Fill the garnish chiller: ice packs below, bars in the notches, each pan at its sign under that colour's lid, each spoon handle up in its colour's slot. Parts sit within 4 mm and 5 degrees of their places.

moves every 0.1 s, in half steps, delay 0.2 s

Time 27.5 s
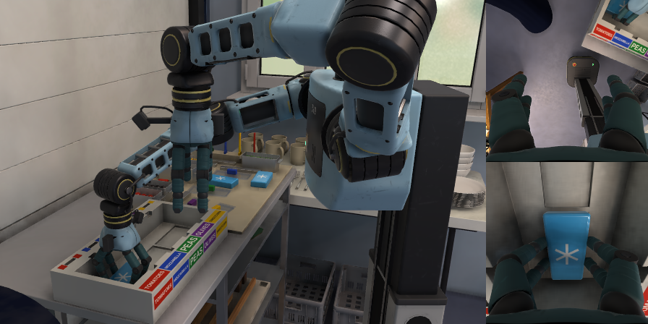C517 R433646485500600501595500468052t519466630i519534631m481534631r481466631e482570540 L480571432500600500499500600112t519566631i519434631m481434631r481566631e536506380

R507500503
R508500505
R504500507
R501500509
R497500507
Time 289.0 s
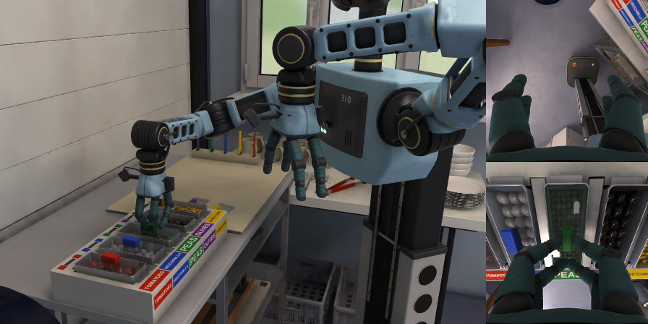C517 R448626513500600500532500595012t518486631i519514631m481506627r481493627e481577581 L522571445500600500464500593112t519566631i519434631m481434631r481566631e592506415

R503458512500496500500t500500499i500500499m500500499r500500499
R508458538500482500500t500497500i500503500m500505501r500495501
R513468563500468500500m500508502r500493502
R517486584500456500500m500510503r500491503
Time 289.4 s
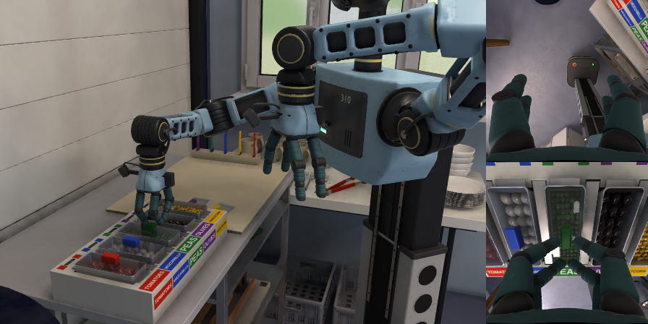C517 R448622514500600500531500595017t518484630i519517630m481509627r481491627e481576582 L522571445500600500464500593112t519566631i519434631m481434631r481566631e592506415

R517496596500450500500t500498501i500502501m500508503r500492503
R518502601500448500500m500505502
R521506601500448500500m500503501
R521508601501448497500m500502501
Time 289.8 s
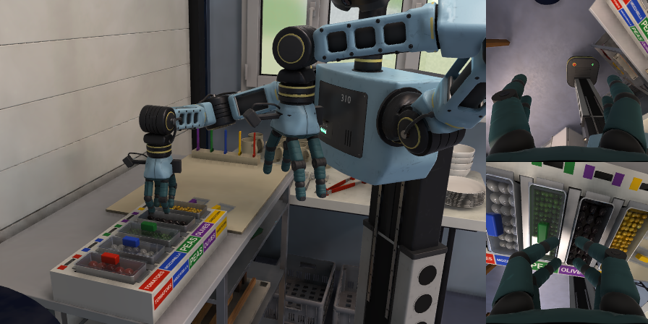C517 R450619526499600500509500600022t518480631i519519631m481518630r481482630e482575593 L522571445500600500464500593112t519566631i519434631m481434631r481566631e592506415

R520508599502448499500
R520506599502448499500
R520506599502448499500r500499500
R520506599501450497500
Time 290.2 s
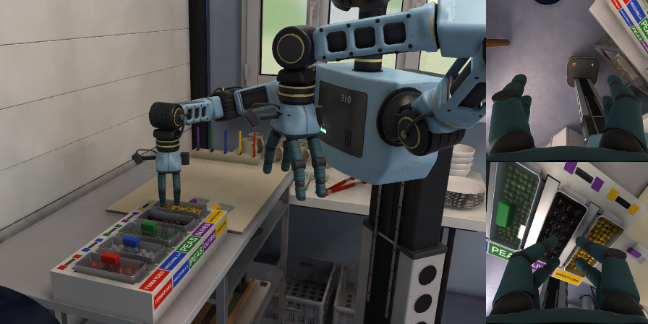C517 R453621542499600500480500598024t518480631i519520631m481520631r481481631e488572608 L522571445500600500464500593112t519566631i519434631m481434631r481566631e592506415

R520508599500450500500
R520508599500448500500
R520510599500448500500
R521512598502448499500
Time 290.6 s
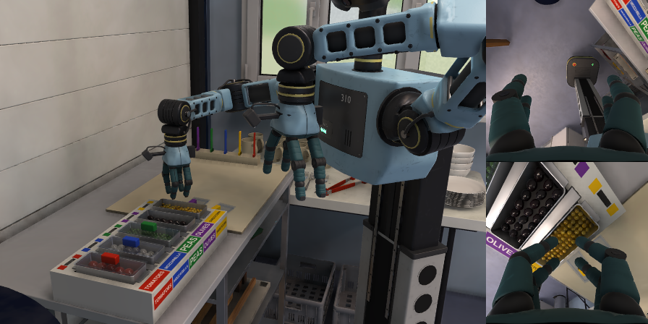C517 R455622558500600499454500589024t518480631i519520631m481520631r481480631e495568621 L522571445500600500464500593112t519566631i519434631m481434631r481566631e592506415

R520514599502448499500
R520518597502448499500
R519522598500448500500
R520528597500450500500
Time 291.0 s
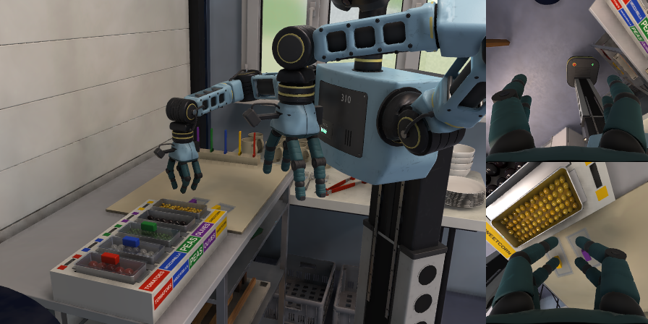C517 R458624573500600500430500572024t518480631i519520631m481520631r481480631e505561632 L522570445500600500464500593112t519566631i519434631m481434631r481566631e592506415

R518534593500452500500
R517544584502456499500
R515552571502462499500
R511552550500474500500
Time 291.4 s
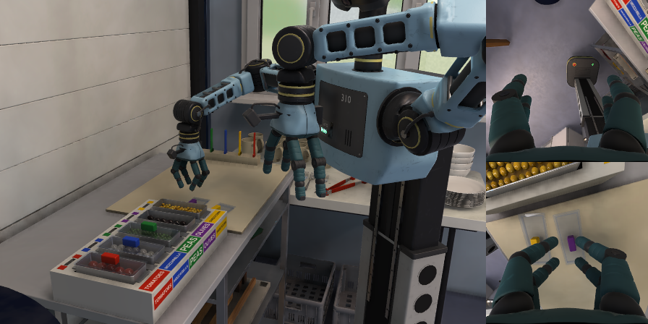C517 R461629589500600499414500550024t518480631i519520631m481520631r481480631e515553638 L522570445500600500464500593112t519566631i519434631m481434631r481566631e592506415

R508548531500484500500
R505532516
hold
hold
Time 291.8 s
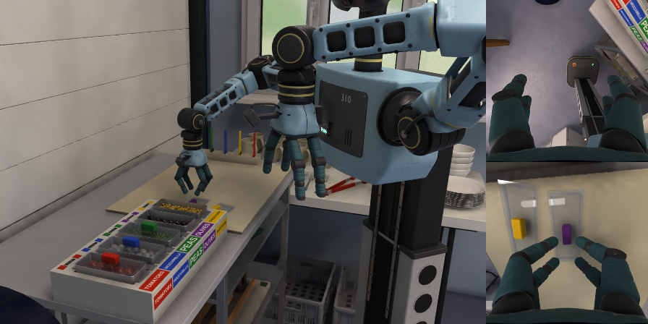C517 R462637596501600499407501537024t518480631i519520631m481520631r481480631e518551640 L522570445500600500464500593112t519566631i519434631m481434631r481566631e592506415

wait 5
R502498499
R501498497
hold
hold
hold
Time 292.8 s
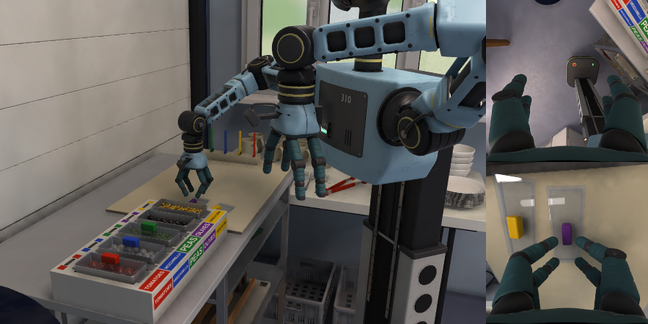C517 R463639597501600500407501537024t518480631i519520631m481520631r481480631e518551639 L522570445500600500464500593112t519566631i519434631m481434631r481566631e592506415

R504500499500498500500
R504504499
R504514499
R503526501501498502500
R502534499
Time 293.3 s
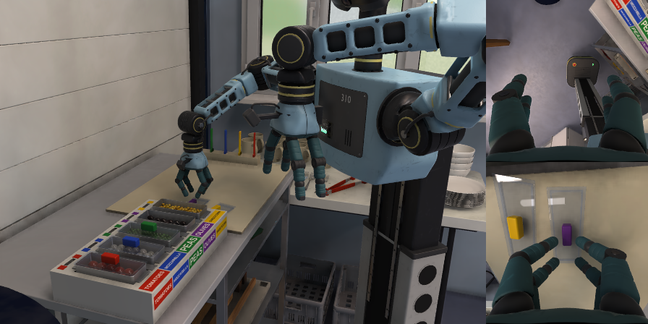C517 R463639597501600500407501536024t518480631i519520631m481520631r481480631e517551639 L522570445500600500464500593112t519566631i519434631m481434631r481566631e592506415

R502536499
R503528501500500500500
R503518501
hold
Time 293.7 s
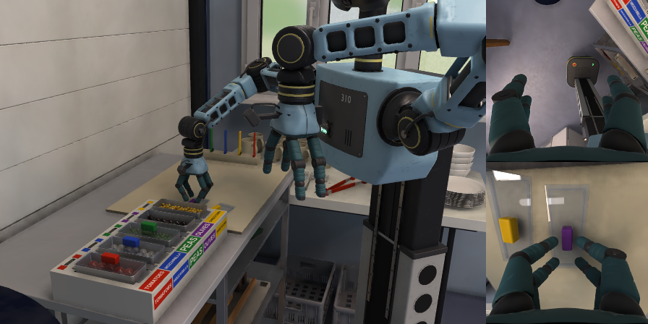C517 R463644597500600500406500535024t518480631i519520631m481520631r481480631e516553639 L522570445500600500464500593112t519566631i519434631m481434631r481566631e592506415

hold
hold
R502498499t500506500i500494500m500495500r500505500
hold
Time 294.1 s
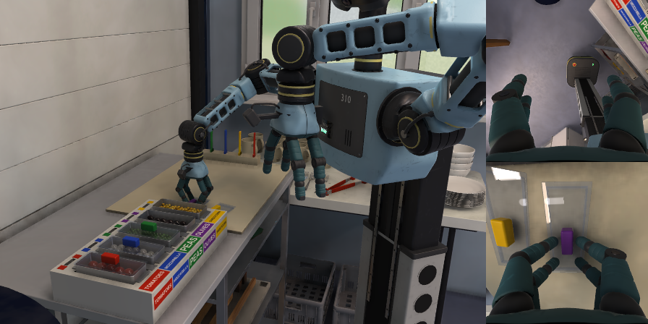C517 R463646597500600500407500536024t518480631i519520631m481520631r481480631e516554639 L522570445500600500464500593112t519566631i519434631m481434631r481566631e592506415

Ri500494500m500495500
Rt500503500i500496500m500495500r500505500
Rt500508497i500487495m500488496r500511496
Rt500516492i500476488m500478489r500522489
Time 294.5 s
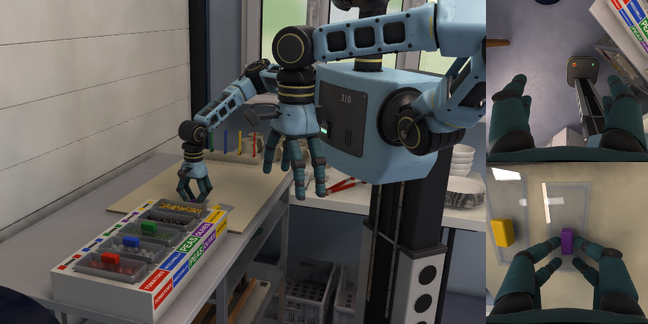C517 R463646597500600500407500536014t518485632i519516632m481516631r481484631e515554639 L522570445500600500464500593112t519566631i519434631m481434631r481566631e592506415

Rt500517492i500475487m500478488r500521489
R503492501t500512494i500480490m500489494r500510494
R503486501t500510496i500482492m500493497r500507497
R502480499i500483492m500494497r500506497
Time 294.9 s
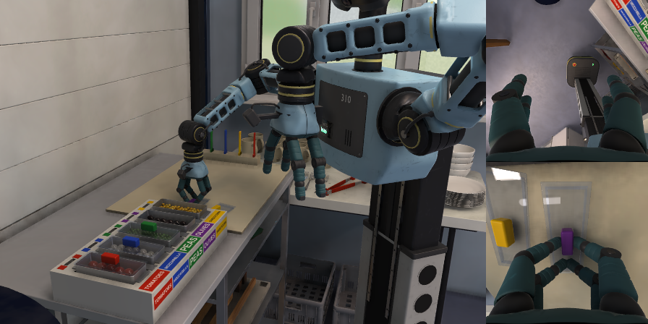C517 R463646597500600500407500536010t518487630i519514631m481505627r481494627e515554639 L522570445500600500464500593112t519566631i519434631m481434631r481566631e592506415

R502478499
R502482499
hold
hold
